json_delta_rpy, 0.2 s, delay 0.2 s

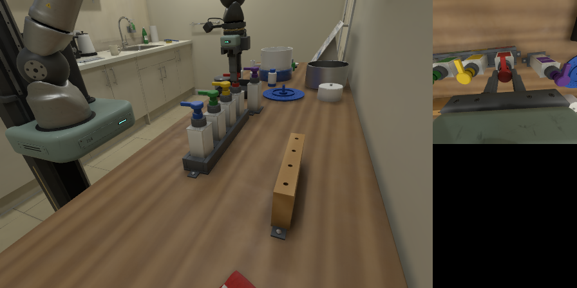R 503 283 164, 1 1 -100, 3 100 1, 28. Base. Camera 730 -422 330, -35 80 -49, 93 37 -7

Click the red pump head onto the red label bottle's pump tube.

{"arm": {"position": {"x": -0.1, "y": 0.1, "z": -0.4}, "grip": 0.00}}
